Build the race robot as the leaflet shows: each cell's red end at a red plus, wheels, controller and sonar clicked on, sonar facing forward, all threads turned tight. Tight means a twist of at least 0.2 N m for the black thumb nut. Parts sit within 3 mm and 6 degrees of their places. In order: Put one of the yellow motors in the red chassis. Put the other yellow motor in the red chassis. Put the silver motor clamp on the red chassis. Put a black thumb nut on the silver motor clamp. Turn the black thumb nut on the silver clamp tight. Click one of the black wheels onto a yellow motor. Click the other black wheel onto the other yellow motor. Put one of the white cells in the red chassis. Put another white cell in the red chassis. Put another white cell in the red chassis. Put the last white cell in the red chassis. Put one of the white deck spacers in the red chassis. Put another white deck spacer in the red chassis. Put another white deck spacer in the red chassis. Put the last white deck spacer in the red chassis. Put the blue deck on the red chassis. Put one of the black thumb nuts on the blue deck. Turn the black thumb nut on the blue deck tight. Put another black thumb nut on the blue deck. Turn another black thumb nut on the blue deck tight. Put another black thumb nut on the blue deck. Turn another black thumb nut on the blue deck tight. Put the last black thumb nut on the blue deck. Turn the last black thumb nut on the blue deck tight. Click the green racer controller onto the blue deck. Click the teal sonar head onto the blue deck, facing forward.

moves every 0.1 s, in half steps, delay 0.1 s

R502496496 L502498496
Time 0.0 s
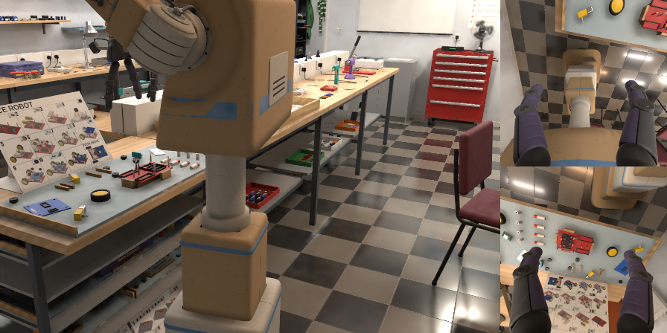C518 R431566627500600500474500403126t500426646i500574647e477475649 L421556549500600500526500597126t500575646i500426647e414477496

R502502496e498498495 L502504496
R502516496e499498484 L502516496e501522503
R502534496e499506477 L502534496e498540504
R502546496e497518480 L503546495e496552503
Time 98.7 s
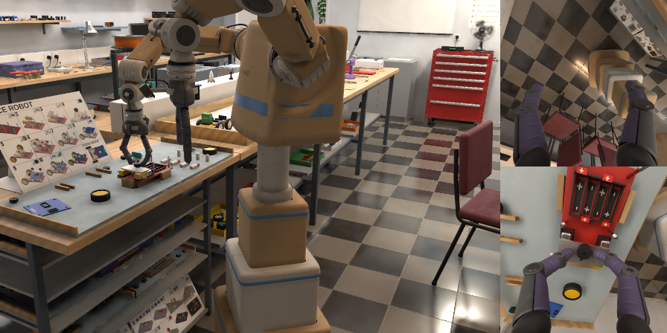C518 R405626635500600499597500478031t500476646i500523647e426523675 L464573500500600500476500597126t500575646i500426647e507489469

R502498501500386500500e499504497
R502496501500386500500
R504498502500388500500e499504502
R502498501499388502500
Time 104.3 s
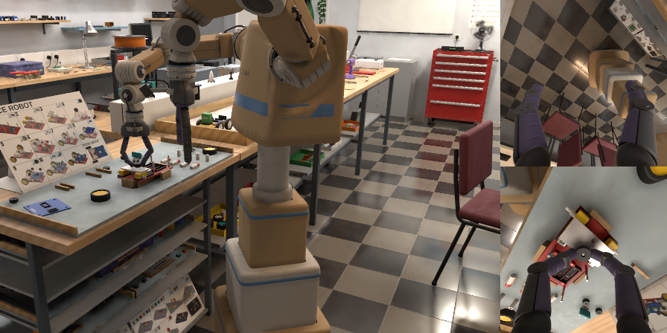C518 R405627635499600499401499486018t500482646i500517646e427537680 L464573500500600500476500597126t500575646i500426647e507489469

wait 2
Rt500506498i500490497
Rt500499500i500499500
Rt500498500i500502500
Rt500496500i500504500
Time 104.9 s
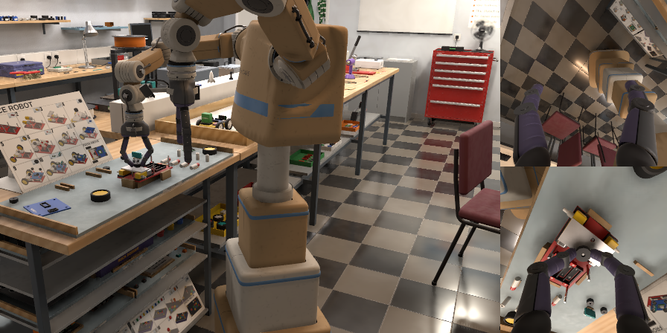C518 R405627635500600499401500488020t500481646i500517647e427537680 L464573500500600500476500597126t500575646i500426647e507489469

Ri500505500
hold
Ri500503500
hold
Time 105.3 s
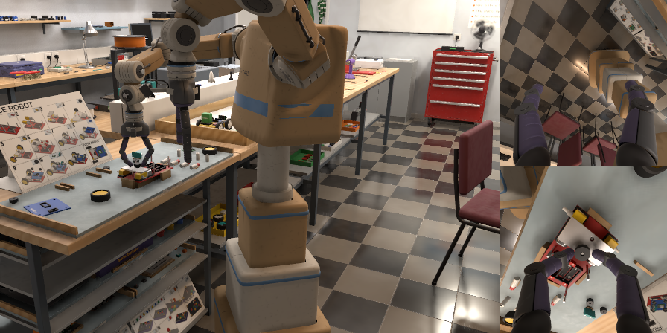C518 R404627636500600500401499488028t500477646i500522647e427537680 L464573500500600500476500597126t500575646i500426647e507489469

R503494499
R503492499t500499500
R503492499500476500500e496486491
R502494501500434500500e496472491
R502496501500400500500
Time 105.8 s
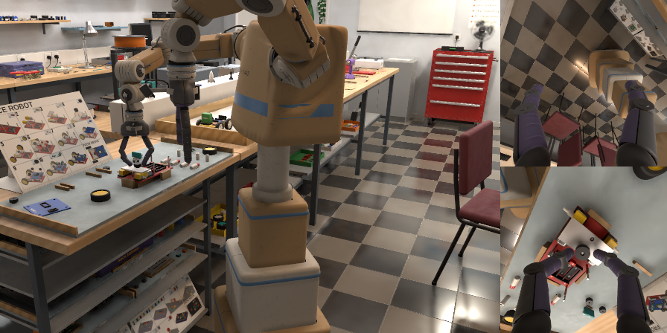C518 R405626635500600500401499483030t500476646i500523647e427536679 L464573500500600500476500597126t500575646i500426647e507489469

R504498502500388500500
R504498502500390500500e495482488
R502496501499388502500
R502496501500386500500
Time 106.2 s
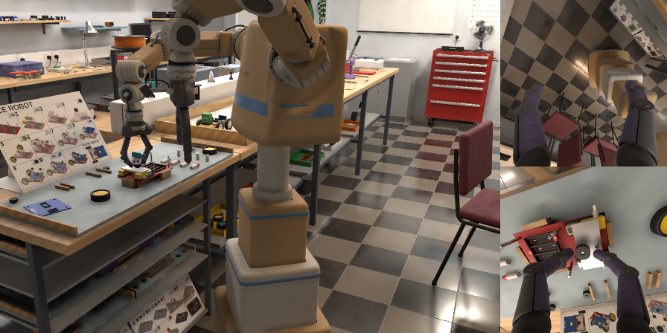C518 R405626635500600500438500422030t500476646i500523647e426531678 L464573500500600500476500597126t500575646i500426647e507489469

R502498501500386500500
R502498501502388501500
R504498502499388502500
R504498502500388500500
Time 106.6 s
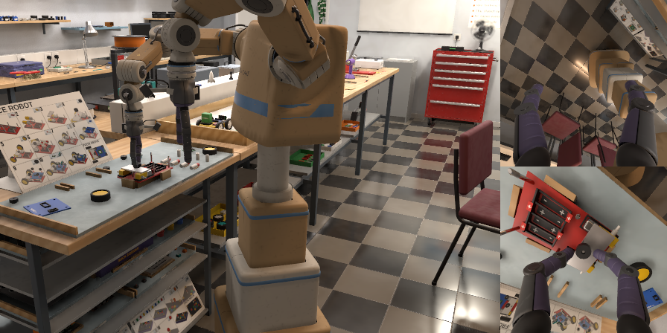C518 R404626635500600500513500401031t500476646i500523647e426528677 L464573500500600500476500597126t500575646i500426647e507489469

R502496501500388500500
R502496501502390501500e498482483
R502498501499388502500
R502498501499386502500e499490493
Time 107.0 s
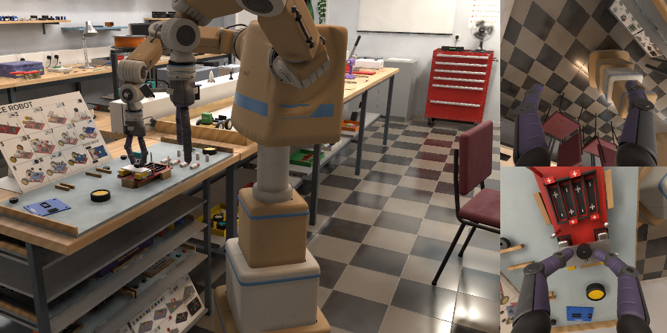C518 R405626636500600500580500440031t500476646i500523647e426525675 L464573500500600500476500597126t500575646i500426647e507489469

R502496501500388500500e498498499
R504496502502388501500
R504498502500388500500e499502493
R502498501500388500500
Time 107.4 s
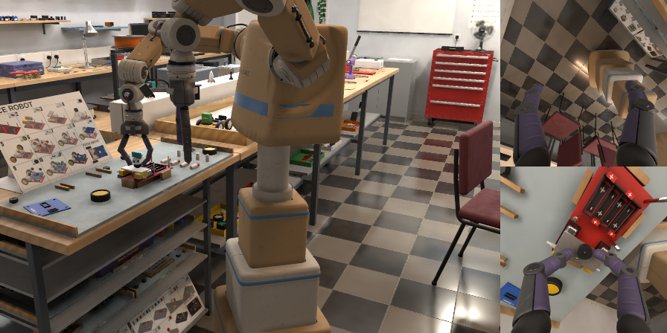C518 R405626636500600500599500515031t500476646i500523647e426523674 L464572500500600500476500597126t500575646i500426647e507489469

R502498501499388502500e500506500
R502496501499388502500
R504498502500386500500e499508502
R502498501502388501500
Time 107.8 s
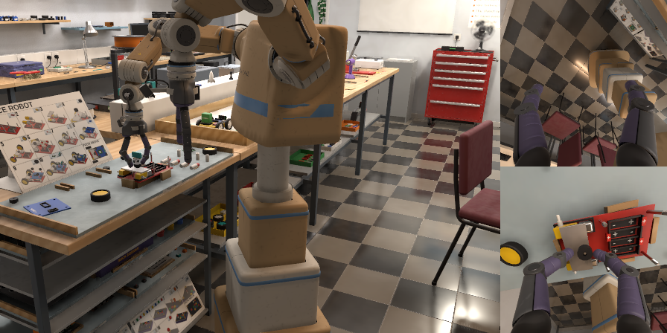C518 R405626636500600499559501581031t500476646i500523647e426523675 L464573500500600500476500597126t500575646i500426647e507489469

R502498501501390503500e499504497
R502496501499388502500
R504498502500388500500e499502502
R504498502500388500500
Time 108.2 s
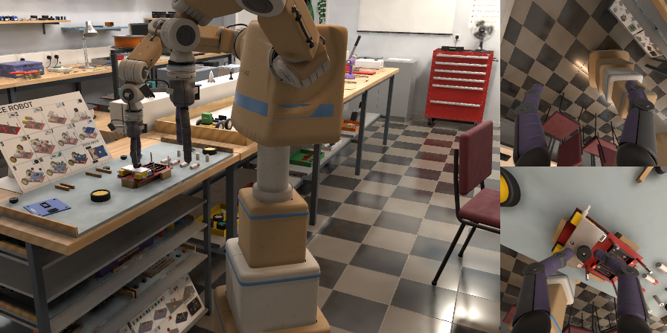C518 R404626635499600500483500599031t500476646i500523647e426523674 L464573500500600500476500597126t500575646i500426647e507489469

R502498501500388500500
R502498501500410500500
R502502501500454500500
R502504501
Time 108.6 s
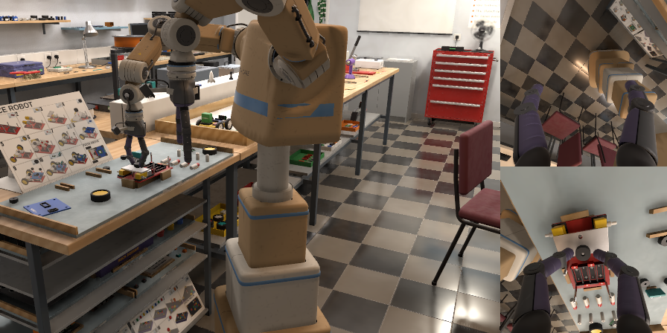C518 R405626636500600500421500562031t500476646i500523647e426522673 L464573500500600500476500597126t500575646i500426647e507489469

hold
hold
hold
hold
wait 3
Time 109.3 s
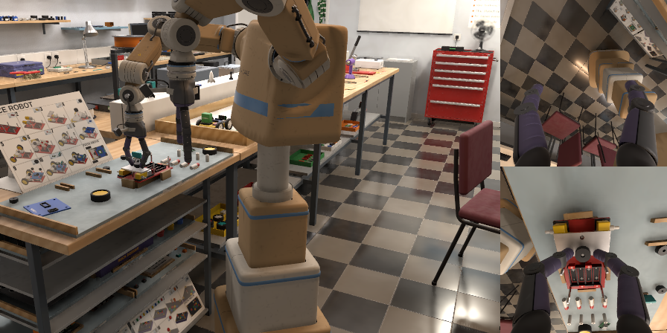C518 R404627635500600500418500557031t500476646i500523647e425522673 L464573500500600500476500597126t500575646i500426647e507489469

hold
R504498502
R505498503500498500500
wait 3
Rt500505500i500495500
hold
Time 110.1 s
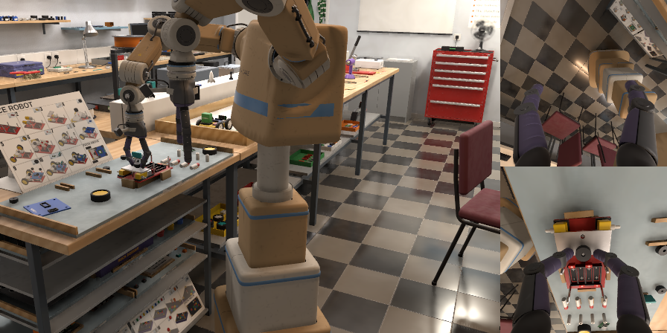C518 R405627636500600500417500556031t500476646i500523647e426522673 L464573500500600500476500597126t500575646i500426647e507489469

Ri500495500
Ri500494500
Ri500499500
Rt500513495i500480492
Rt500526487i500464479
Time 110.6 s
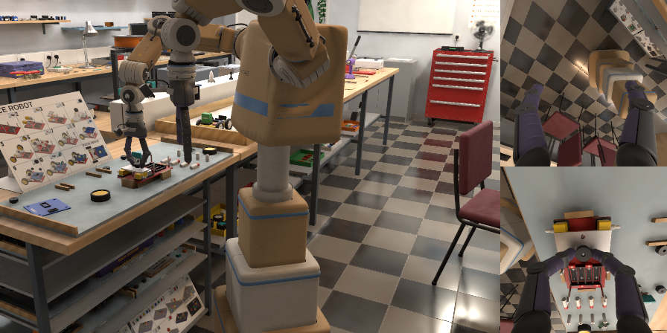C518 R405627636500600500417500556022t500480646i500518647e426522673 L464573500500600500476500597126t500575646i500426647e507489469

Rt500534480i500453466
Ri500455468
Rt500533481i500455468
R502496501500524500500
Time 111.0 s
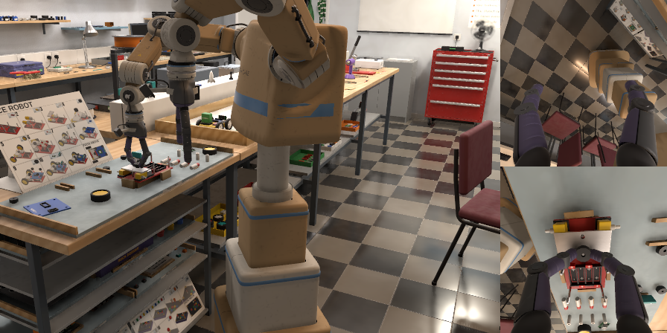C518 R405627636500600500417500556017t500483645i500516646e426522673 L464573500500600500476500597126t500575646i500426647e507489469

R502496501500568500500
R502496501500602500500
R502496501500616500500
R502496501500620500500
